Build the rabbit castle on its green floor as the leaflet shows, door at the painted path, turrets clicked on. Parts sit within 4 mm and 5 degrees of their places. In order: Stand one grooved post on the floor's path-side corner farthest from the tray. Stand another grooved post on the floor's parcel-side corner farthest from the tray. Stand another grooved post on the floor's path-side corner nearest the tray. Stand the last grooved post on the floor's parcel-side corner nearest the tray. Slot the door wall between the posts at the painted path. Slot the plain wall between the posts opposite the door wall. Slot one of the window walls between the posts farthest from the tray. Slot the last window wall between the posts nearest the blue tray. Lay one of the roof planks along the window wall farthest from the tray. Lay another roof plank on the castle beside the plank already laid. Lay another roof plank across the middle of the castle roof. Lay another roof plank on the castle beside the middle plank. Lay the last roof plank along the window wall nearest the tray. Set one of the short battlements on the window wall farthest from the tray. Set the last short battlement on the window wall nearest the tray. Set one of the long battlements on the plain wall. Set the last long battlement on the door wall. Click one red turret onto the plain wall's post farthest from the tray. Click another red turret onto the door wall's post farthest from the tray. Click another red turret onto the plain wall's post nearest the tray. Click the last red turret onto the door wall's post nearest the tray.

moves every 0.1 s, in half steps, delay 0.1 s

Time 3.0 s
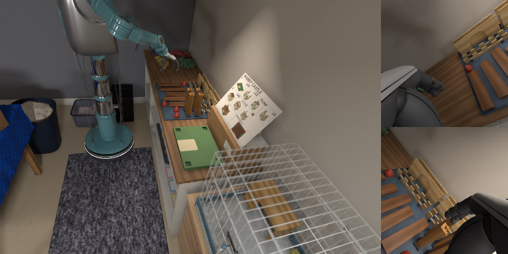C541 R486656574500600500586500551096t515488623i521606624m504606625e428579506 L430657652500600500414500449096t515512623i521394624m504394625e351639674

hold
R495504503 Lt500494501i500506501m500506500
R486510508501500502500 Lt500489501i500511501m500512500
R474520516500500504500 Lt500489501i500512501m500512500
R461530524500498504500 Lt500488500i500512500m500512500
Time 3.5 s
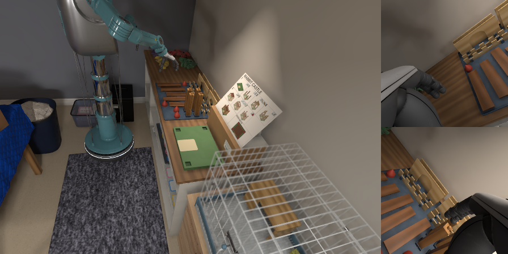C541 R484658575499600500586501551096t515488623i521606624m504606625e428580506 L430657652500600500414500449087t515504624i521403626m504402625e351639674

R446542531500500504500 Lt500488500i500511500m500512500
R432556535500504507500 Lt500488500i500511500m500512500
R427570533496510509500 Lt500487500i500511500m500512500
R427582526494516509500 Lt500496500i500502500m500501500
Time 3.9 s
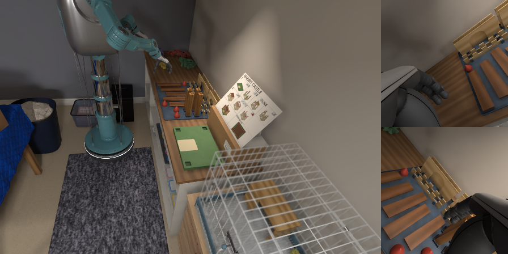C541 R471668582494600500587505549096t515488623i521606624m504606625e424592507 L430657652500600500414500449059t515491624i521416626m504416625e351639674

R432590511489520509500 Lt501485498i500509499m500504499
R439596493483524511500 Lt500499500i500504500m500504500
R443598476479528511500 Lt500498500i500504500m500505500
R445600461474530511500 Lt500497500i500503500m500501500
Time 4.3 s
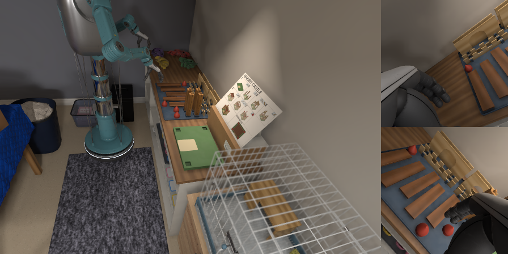C541 R457688583486599492593516533096t515488623i521606624m504606625e415611513 L430657652500600500414500449043t516481624i521424625m504422625e351639674

R446598451471528511500 Lt499500500i500499500m500501500
R445592445469526510500 Li500499500
R441584442467524511500
R439576443469520510500e474532530 Lt500502500
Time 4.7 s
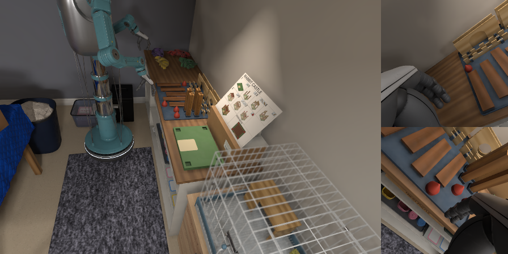C541 R444708571475593475596528508096t515488623i521606624m504606625e406623520 L430657652500600500414500449043t515481624i521424625m504423625e351639674

R443562450472516508500
R453548458476512507500
R463536471483510506500
R474522481488506503500
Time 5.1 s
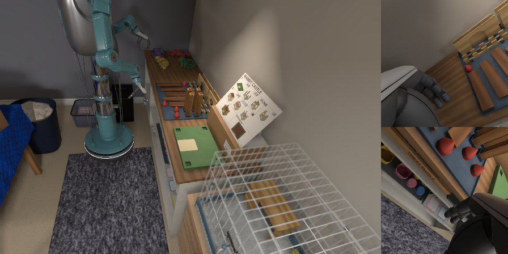C541 R433721560465585461594534491096t515488623i521606624m504606625e401629525 L430657652500600500414500449044t515483624i521424625m504423625e351639674

R484512489492502502500
hold
hold
hold
Le505498509
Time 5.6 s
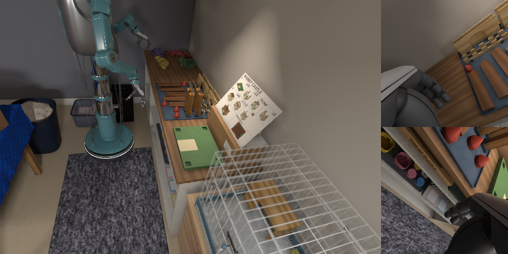C541 R430723558463583458593535488096t515488623i521606624m504606625e399631527 L430657652500600500414500449044t515483624i521424625m504423625e351639674

Le510496520
hold
hold
hold
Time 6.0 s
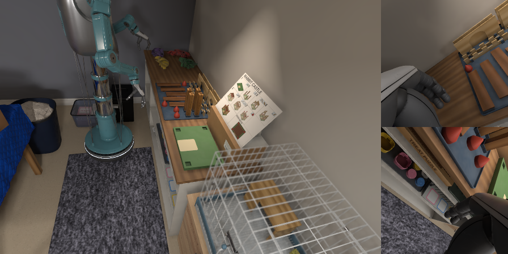C541 R430723558463583458593535488096t515488623i521606624m504606625e399631527 L430657652500600500414500449044t515483624i521424625m504423625e353639676

hold
B501496497
B504491493
B506484489
B508478485
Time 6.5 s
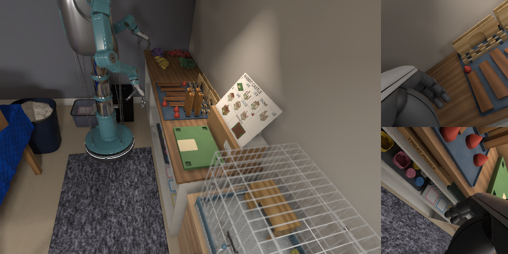C541 R430723557463583458593535487096t515488623i521606624m504606625e400631526 L431657650500600500413500450044t515483624i521424625m504423625e355639675

B511472480
B513467476
B514462473
B515457469
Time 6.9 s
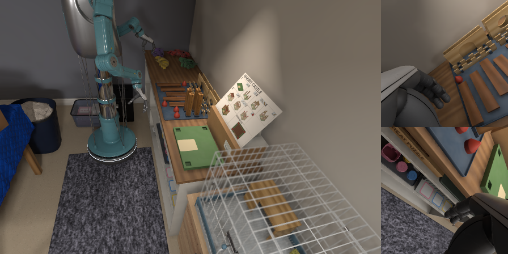C541 R437723544461583460592535482096t515488623i521606624m504606625e404631515 L443657637500600500410500455044t515483624i521424625m504423625e368639667

B517452466
B519448463
B520444460
B521441458
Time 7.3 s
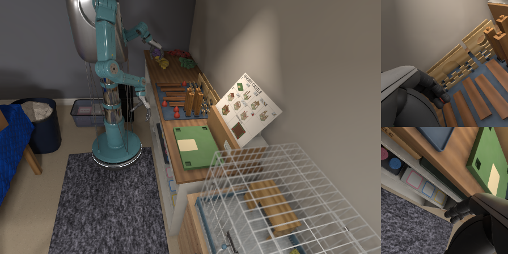C541 R446723520457583465589535472096t515488623i521606624m504606625e410631495 L462657612500600500406500465044t515483624i521424625m504423625e390639650

B521438456
B522436455
B523435454
B523434453
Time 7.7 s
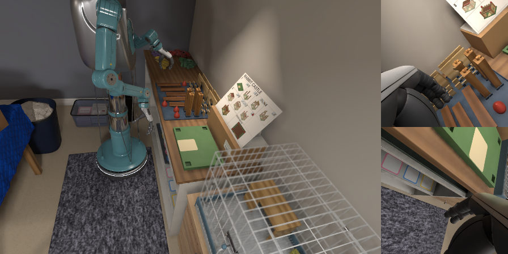C541 R453723489452583471585535460096t515488623i521606624m504606625e415631469 L482657578500600500402500478044t515483624i521424625m504423625e416639625

B523433452
B523433452
B523434453
B523435454
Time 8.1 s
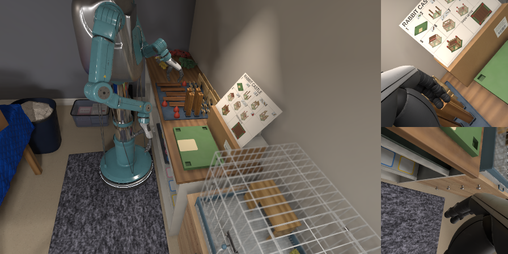C541 R457723454448583478578535448096t515488623i521606624m504606625e416631439 L498657537500600500400500493044t515483624i521424625m504423625e440639594

B522437455
B521440457
B520443459
B519446462
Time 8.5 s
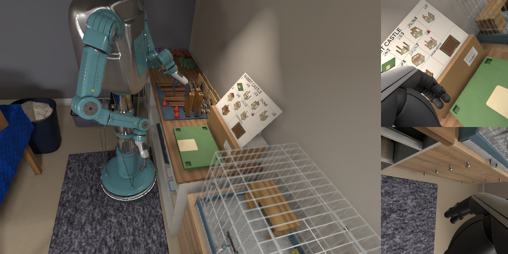C541 R455723420446583486570535438096t515488623i521606624m504606625e412631412 L508657497500600500400500507044t515483624i521424625m504423625e458639561

B518450464
B517454467
B515459471
B513464475
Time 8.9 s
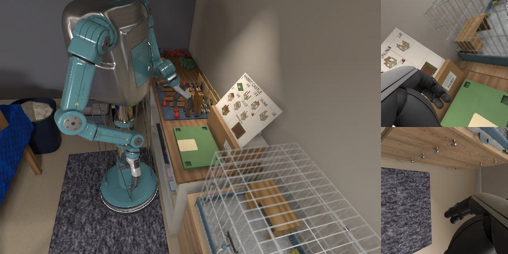C541 R451723394444583492562535430096t515488623i521606624m504606625e407631390 L512657464500600500402500518044t515483624i521424625m504423625e469639533

B511470478
B509476482
B507481487
B505487491
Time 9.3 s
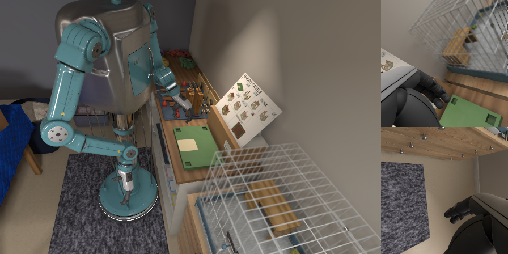C541 R446723378444583496557535426096t515488623i521606624m504606625e402631377 L512657444500600500403500525044t515483624i521424625m504423625e474639516

B503494495
hold
hold
hold
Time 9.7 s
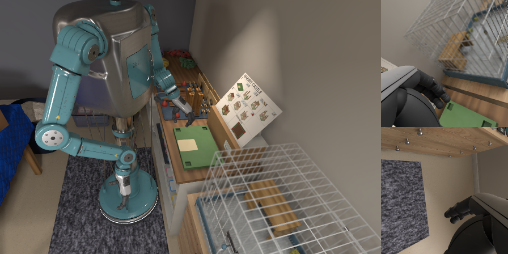C541 R445723374444583497556535425096t515488623i521606624m504606625e401631374 L512657438500600500404500527044t515483624i521424625m504423625e476639511

hold
hold
Le518496506
Le548484513
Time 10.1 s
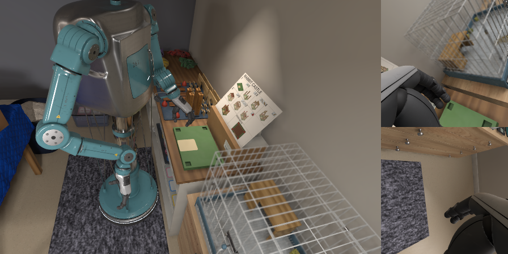C541 R445723374444583497556535425096t515488623i521606624m504606625e401631374 L512657439500600500404500527044t515483624i521424625m504423625e476639511

Le570474518
Le573468516
Le571464512
Le569458509
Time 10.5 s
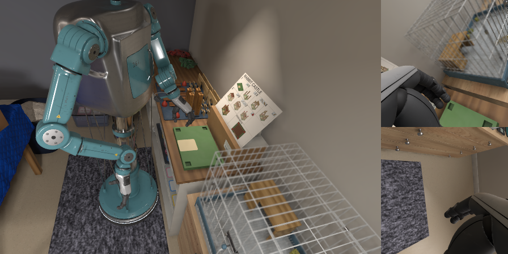C541 R445723374444583497556535425096t515488623i521606624m504606625e401631374 L512657439500600500404500527044t515483624i521424625m504423625e488634515

Le567454506
Le556456503
hold
hold
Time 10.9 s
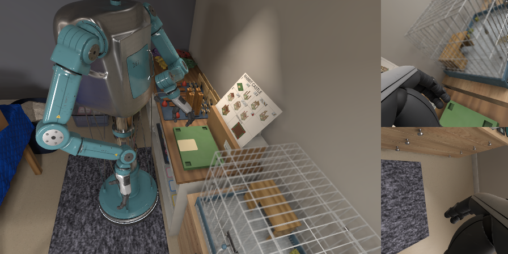C541 R445723374444583497556535425096t515488623i521606624m504606625e401631374 L512657439500600500404500526044t515483624i521424625m504423625e502625516

hold
hold
hold
L511502510500506500500
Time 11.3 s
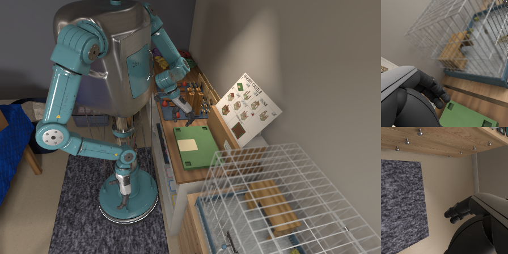C541 R445723374444583497556535425096t515488623i521606624m504606625e401631374 L512657439500600500404500526044t515483624i521424625m504423625e503624516

L523506521500514500500e520488540
L543510539500526500500
L560514555500536500500
L573516568500544500500
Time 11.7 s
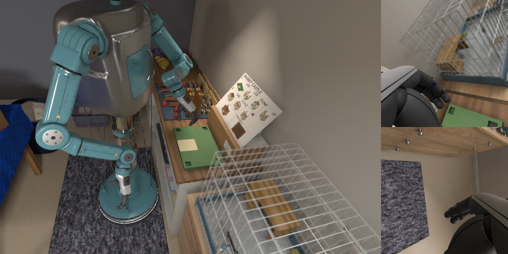C541 R445723374444583497556535425096t515488623i521606624m504606625e401631374 L519659445500600500408500540044t515483624i521424625m504423625e506622524

L579516576500550500500
L580518580500554500500
L576520582498554501500e513432600
L569518582499554503500e509432584
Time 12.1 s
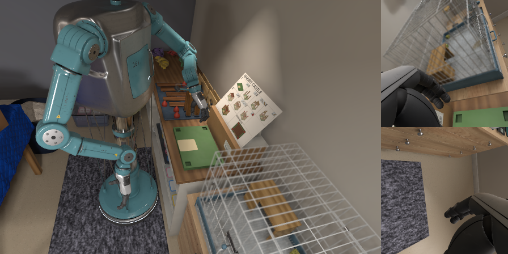C541 R445723374444583497556535425096t515488623i521606624m504606625e401631374 L535663461500600501430500571044t515483624i521424625m504423625e511612548

L565518582501552502500e505438565
L558518582500552500500
L549516580498550501500
L540514581498548501500
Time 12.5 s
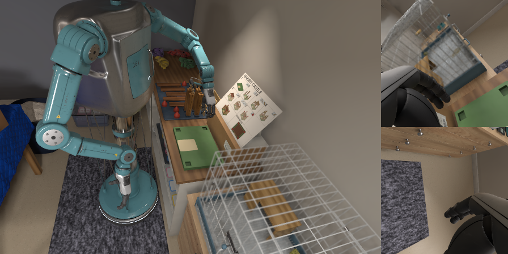C541 R445723374444583497556535425096t515488623i521606624m504606625e401631374 L548667479500600501462499593044t515483624i521424625m504423625e512599563

L533514581500548500500
L524516581500550500500
L515516582500554500500
L506516586500556500500e495504503
